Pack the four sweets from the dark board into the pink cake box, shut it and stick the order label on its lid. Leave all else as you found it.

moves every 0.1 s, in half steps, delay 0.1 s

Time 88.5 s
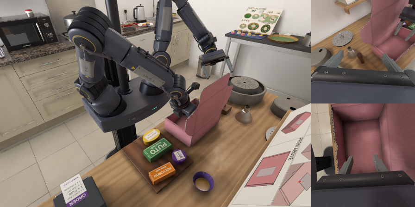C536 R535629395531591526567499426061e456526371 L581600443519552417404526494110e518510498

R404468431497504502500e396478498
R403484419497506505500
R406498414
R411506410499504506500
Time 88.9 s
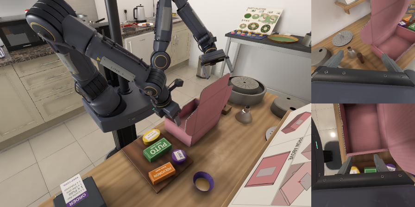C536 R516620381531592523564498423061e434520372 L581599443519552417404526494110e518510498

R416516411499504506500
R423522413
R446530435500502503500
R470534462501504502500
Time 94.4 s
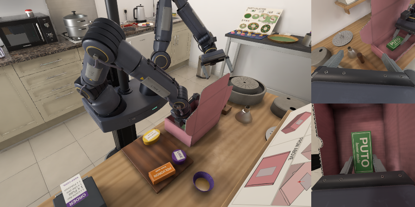C536 R537643394526593524568500427051e467533368 L581599443519552417404526494110e518510498

hold
hold
R497498500500500500519
hold
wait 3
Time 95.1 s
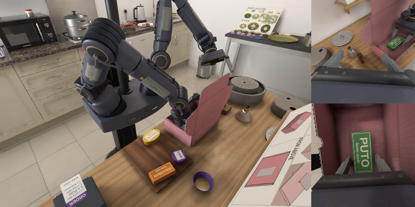C536 R537643394526593524568500427070e467533368 L581599443519552417404526494110e518510498

hold
R498486501
R498464501
R487436500502504499500
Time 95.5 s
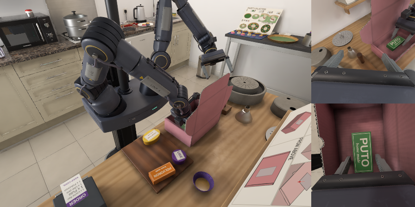C536 R537640394526593524568500427070e466532369 L581600443519552417404526494110e518510498

R468412495506510495500
R445410482508516494500
R426428462511518494500
R416452439511518494500
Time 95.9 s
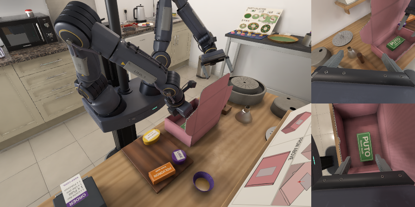C536 R529624391531591526562501421070e452524371 L581599443519552417404526494110e518510498

R421478420509516495500
R437496405508514497500e426508477
R455506395508510497500
R476514389507508492500
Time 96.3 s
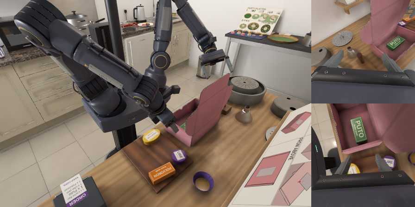C536 R514620373538588527552504415070e431522369 L581599443519552417404526494110e518510498

R499522393504508486500
R516526411504508482500
R527528440502508480500
R522522470502506483500
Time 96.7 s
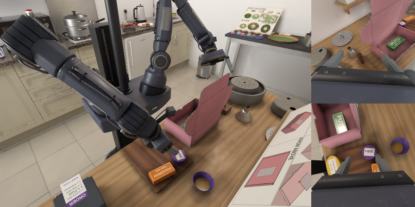C536 R515625352549583528548502412070e426529359 L581599443519552417404526494110e518510498

R511510491
hold
R500498503
hold
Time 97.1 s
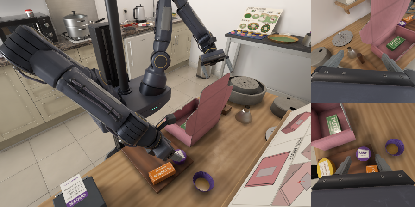C536 R517627350554580528546500411070e426534354 L581599443519552417404526494110e518510498

R501506504
R507522509
R514536512
R520546512
R519546511
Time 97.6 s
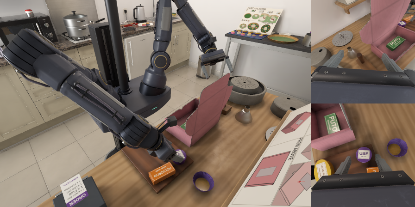C536 R519632351553580528546500411070e429536352 L581599443519552417404526494110e518510498

R516538510
R509522508
hold
hold
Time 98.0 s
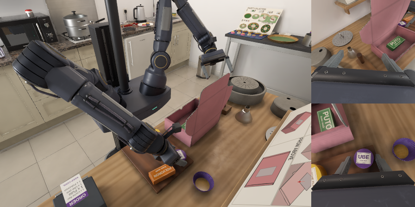C536 R523640353553580528546500411070e434541348 L581599443519552417404526494110e518510498

hold
R498498501500500500475
hold
hold
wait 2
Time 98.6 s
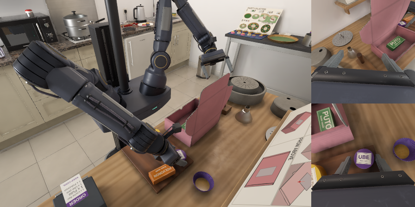C536 R523640353553580528546500411069e434541348 L581599443519552417404526494110e518510498

hold
hold
hold
R497488500
R497470500
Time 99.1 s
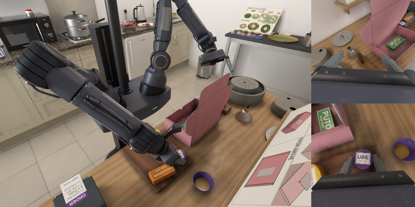C536 R522640353553580528546500411054e434541348 L581599443519552417404526494110e518510498

R492448496
R480436491e466468525
R472438487e460472524
R472450487
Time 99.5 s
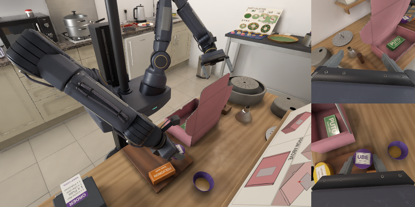C536 R520629352553580528546500411054e430535352 L581599443519552417404526494110e518510498

R481470492
R490486497
hold
R498498501
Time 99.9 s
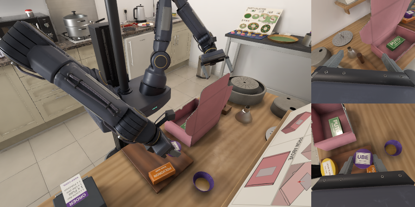C536 R517624350553580528546500411054e425532356 L581599443519552417404526494110e518510498

hold
R493496513500498500500
R484490538500496500500
R485484571498494501500
R493480600500490503500
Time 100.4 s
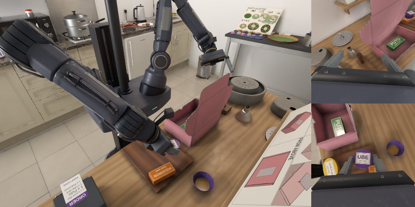C536 R515623353553580529547500412054e424530358 L581599443519552417404526494110e518510498

R511478617501488502500
R532478618500486500500
R551482615502486499500
R565486607500488497500e563500506
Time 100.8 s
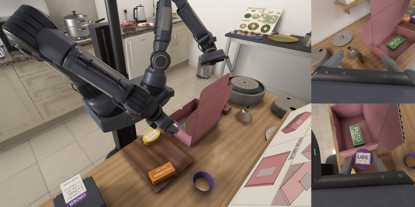C536 R518619377549581533554500416054e427524365 L581599443519552417404526494110e518510498

R576494598500488497500
R585500591500488497500
R593514585500488497500
R594528573502490499500
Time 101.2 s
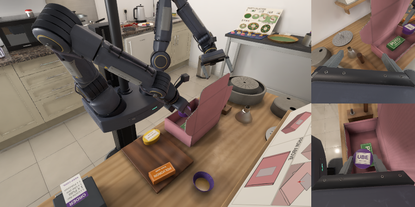C536 R534618398547580538562500422054e444525366 L581599443519552417404526494110e518510498

R587544558500492500500
R579560545499492498500
R557570526499494498500
R525572509
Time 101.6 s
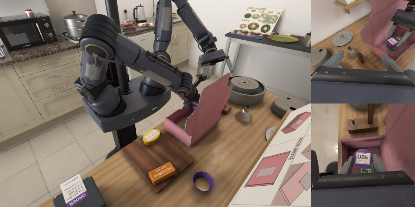C536 R554627412544580541568500427054e468533369 L581600443519552417404526494110e518510498

R502560499
R496550495
R498530497
hold
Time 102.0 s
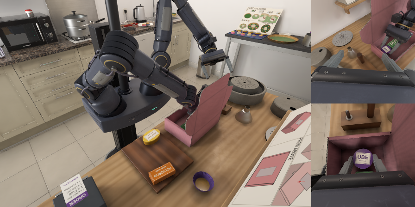C536 R557641413544580541569500427054e477542368 L581599443519552417404526494110e518510498

hold
hold
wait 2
R496500498
hold
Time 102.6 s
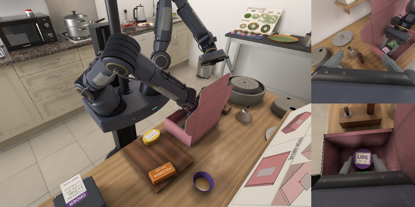C536 R557642413544580541569500427054e477543367 L581600443519552417404526494110e518510498

hold
hold
R497498500500500500518
hold
hold
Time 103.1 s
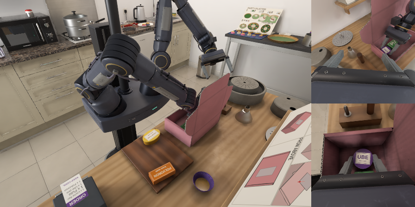C536 R557642412544580541568500427061e477543367 L581600443519552417404526494110e518510498

hold
R498494501e496502495
R496474501
R492448499
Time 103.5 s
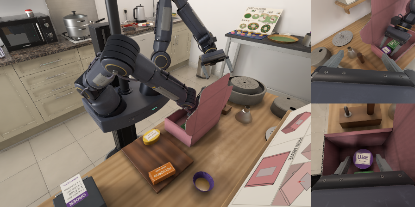C536 R557642412544580541569500427072e477543367 L581600443519552417404526494110e518510498

R474422493500506500500
R449410484501510502500
R425418470500512503500
R407438454498510504500
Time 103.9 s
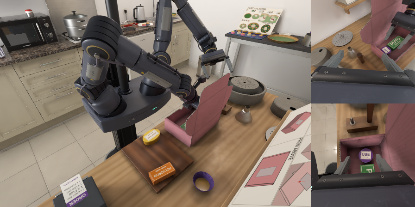C536 R550625410545580539565501424072e466532369 L581599443519552417404526494110e518511498

R397462444498506507500
R391480436496502508500e395472494
R391494436495500509500e403480497
R389502435492498509500e408484507
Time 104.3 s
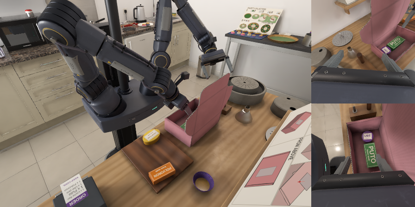C536 R528618398543583535561501421072e443522370 L581599443519552417404526494110e518511498

R391508436492494509500
R391514436492494509500
R390522439493494508500
R400528444495496507500
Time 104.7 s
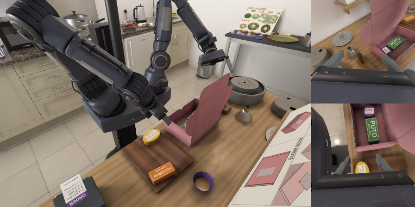C536 R505620384537587531563500423072e424519373 L581599443519552417404526494110e518510498

R425534460495498504500
R454536478497498502500
R478524492
hold
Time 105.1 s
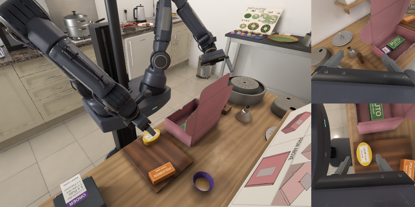C536 R491627377535589530565500424072e417519374 L581599443519552417404526494110e518510498

hold
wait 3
R500500500
hold
hold
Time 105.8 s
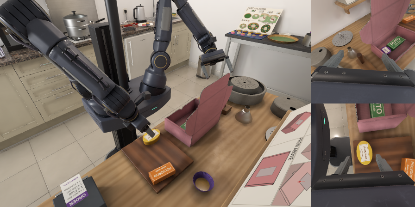C536 R491627377535589530565500424072e417519374 L581599443519552417404526494110e518510498

hold
R504514505500496500500
R509530508500490500500
R514544512500490500500
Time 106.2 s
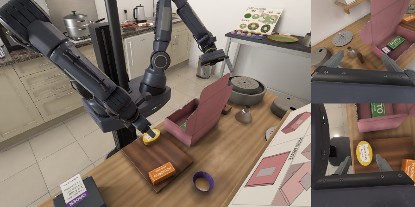C536 R491629377534589531567500425072e418520372 L581599443519552417404526494110e518510498

R514550512
R512544511
R507532509
R502516506
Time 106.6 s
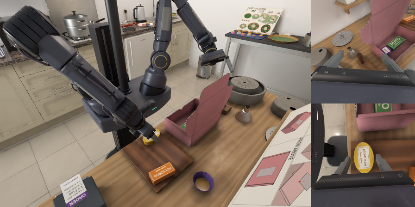C536 R495639379533589532569501428072e426525364 L581599443519552417404526494110e518510498

hold
hold
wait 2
R498500501500500500475
hold
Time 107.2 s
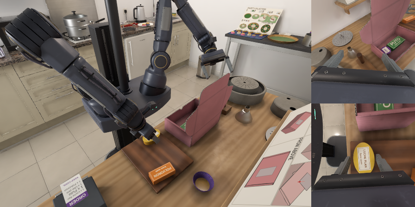C536 R495640380533589532569500428072e428526362 L581599443519552417404526494110e518510498

hold
R498498501
hold
hold
R498488501
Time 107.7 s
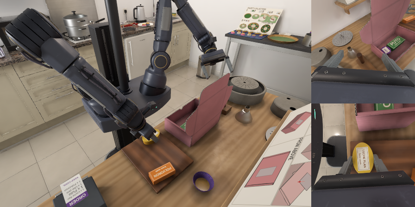C536 R495641380533589532569500428057e428526362 L581599443519552417404526494110e518510498

R498470501
R495450497
R487436490e454474542
R482438484
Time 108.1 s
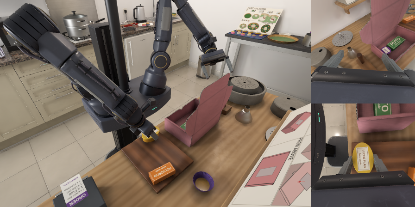C536 R494633379533589531569500428057e422522369 L581599443519552417404526494110e518510498

R482450484
R487466490
hold
R498496501
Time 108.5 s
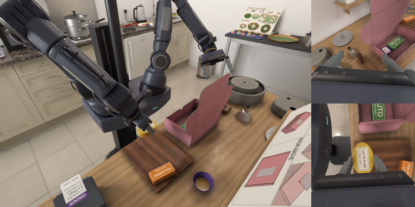C536 R491624376533589532569500428057e417519375 L581599443519552417404526494110e518510498

hold
hold
R522490511
R547480524502498499500
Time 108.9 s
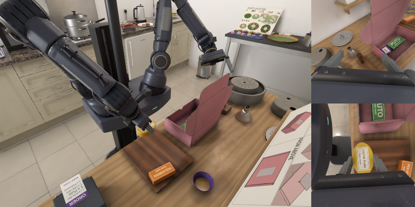C536 R491624376533589532569501428057e417519375 L581599443519552417404526494110e518510498

R574472541
R592470555
R603474562
R606478566
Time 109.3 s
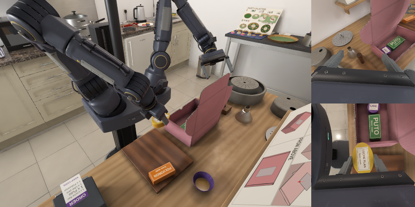C536 R512618387532589533570501428057e430520372 L581599443519552417404526494110e518510498

R605488565499502498500
R605496565e597514503
R604506563499502498500e600520507
R605514562
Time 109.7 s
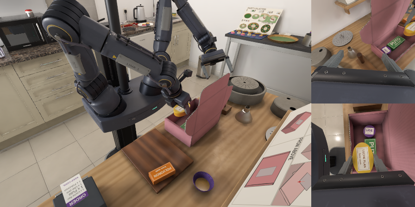C536 R532617399532589532569501428057e445521372 L581599443519552417404526494110e518510498

R603532556499502498500
R590548546
R560560527
R525564509
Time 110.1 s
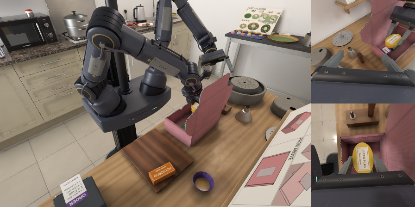C536 R553625410532589531569500427057e468528376 L581600443519552417404526494110e518510498

R503552498
R498540497
R498520497
R497506500
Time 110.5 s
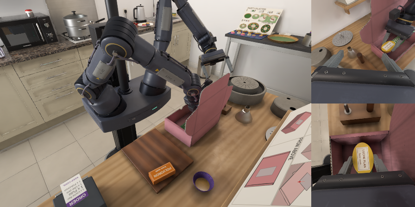C536 R555636411533589531568500427057e476534376 L581599443519552417404526494110e518510498

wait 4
R494498499
hold
hold
hold
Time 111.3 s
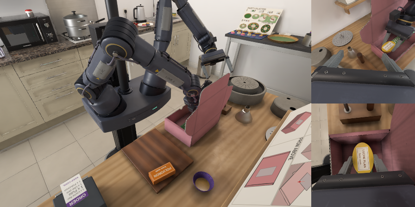C536 R555636410533589531568500427057e476534376 L581600443519552417404526494110e518510498

R498500501500500500514
R498500501500500500511
hold
hold
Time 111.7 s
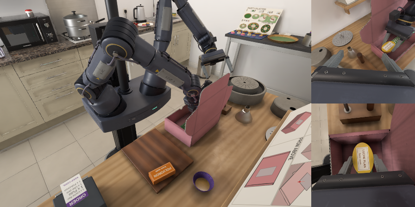C536 R555636410533589531568500427062e476534376 L581599443519552417404526494110e518510498

R497498500
hold
R497484500
R497458500e479486496
R474440490500502500500
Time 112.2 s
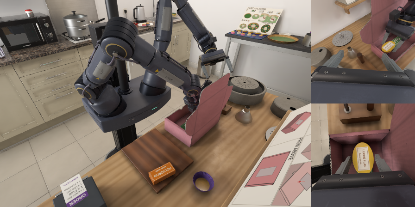C536 R555635410533589531568500427068e476534376 L581600443519552417404526494110e518510498

R436434471501506502500
R410444454501510502500
R400460439501510502500
R397474426501510502500
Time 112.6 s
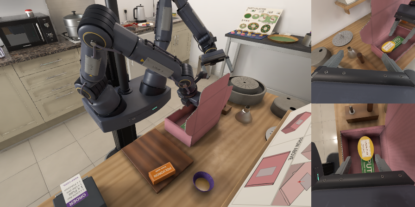C536 R544622405534589530565500424068e461525374 L581599443519552417404526494110e518510498

R403484416500510503500
R409492408500510503500
R414496402498510501500e417496489
R422498396498510501500e426500490
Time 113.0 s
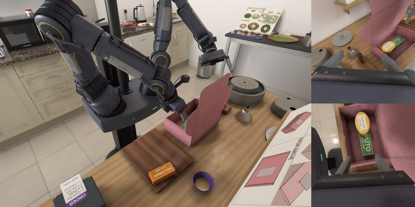C536 R523618387535590527559501419068e439520372 L581599443519552417404526494110e518510498

R431498391498508501500
R438500383498508501500
R448506383498508501500
R458514383500508500500
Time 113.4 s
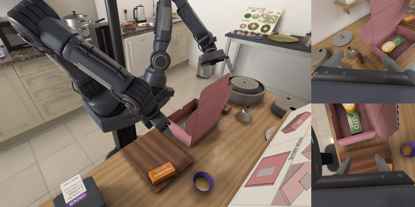C536 R508618364537590524554501416068e425521370 L581599443519552417404526494110e518510498

R469526384500508497500
R478534402500506497500
R488540430500504497500
R497530464
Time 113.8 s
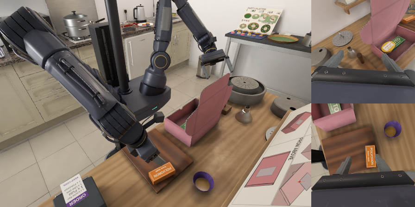C536 R501623340539589523549501413068e424526362 L581599443519552417404526494110e518510498

R499512486
R499500498
hold
hold
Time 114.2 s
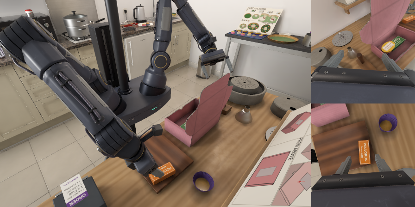C536 R500627335540589522549500413068e425529359 L581599443519552417404526494110e518510498

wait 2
R501498502
hold
R500498503
hold
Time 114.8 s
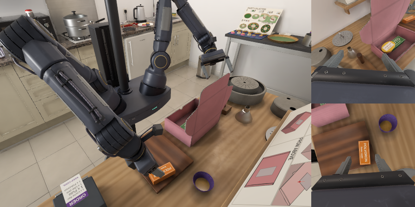C536 R500627335540589522549500413068e425529359 L581599443519552417404526494110e518510498

hold
R505514503500502500486
R512532506
R516546508500500500500e516526472
R517550509
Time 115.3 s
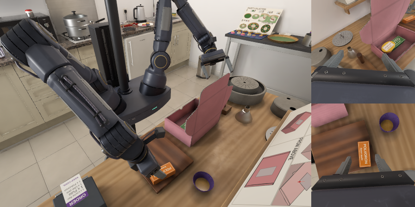C536 R502632336540589522548500412068e426531357 L581599443519552417404526494110e518510498

R512544508
R509530508
R504516505
hold
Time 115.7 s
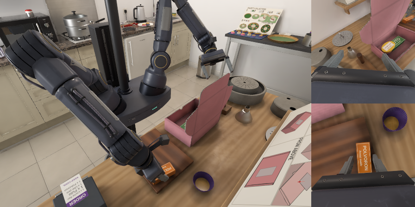C536 R505640337540589522548500412054e430536352 L581599443519552417404526494110e518510498

hold
hold
R498498501500500500475
hold
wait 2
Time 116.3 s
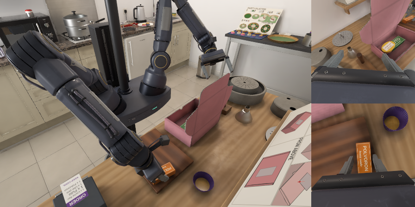C536 R505641337540589522548500412049e430536352 L581599443519552417404526494110e518510498

hold
hold
R498488501
R498470501
R493450498
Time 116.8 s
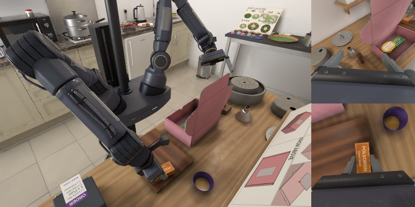C536 R505640337540589522548500412039e430536352 L581599443519552417404526494110e518510498

R484436492
R480438491
R480450491
R487468493
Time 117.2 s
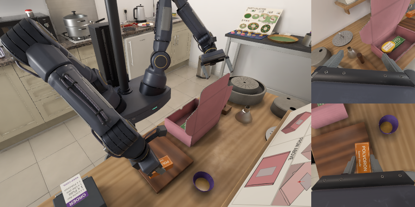C536 R503628336540589522548500412039e426530358 L581599443519552417404526494110e518510498

R492484496
hold
hold
hold
